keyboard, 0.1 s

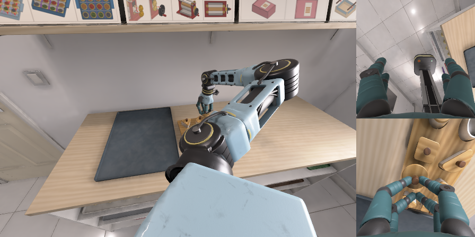R 158 466 579, -1 100 1, 52 1 -85, 10, tips 18 -13 131, 19 12 131, -19 6 129, -19 -6 129. L -528 266 -97, 0 100 0, 34 0 94, 112, tips 19 66 131, 19 -66 131, -19 -66 131, -19 66 131. Base. Head -70 42. Camera 578, 0 67 74, 100 0 0

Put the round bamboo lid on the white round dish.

R> d22 s7 e6 x10
